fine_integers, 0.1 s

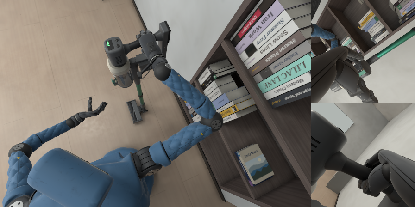R 618 -405 1151, 69 -3 -72, 72 4 69, 1, tips 16 36 120, 24 54 123, 6 53 121, -13 54 119. L 573 -77 731, 74 -65 18, 67 71 -20, 96, tips 17 13 122, 29 -106 123, 6 -107 125, -18 -107 121. Camera 150 -235 1776, 25 -19 -95, -37 -93 8
61815,-40491,115128,17331,17800,6669,145,1590,3556,12048,2420,5446,12293,560,5256,12070,-1321,5370,11900,57287,-7748,73085,3699,13897,-7655,9600,1685,1271,12193,2906,-10597,12349,560,-10689,12459,-1802,-10734,12113

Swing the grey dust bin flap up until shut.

61762,-45101,114958,17570,17809,6984,0,2059,5740,11147,2315,3701,11515,560,5249,12073,-1331,5302,11877,57148,-7362,73042,3703,13885,-7664,9600,1683,1261,12197,2905,-10594,12350,560,-10686,12460,-1819,-10757,12074
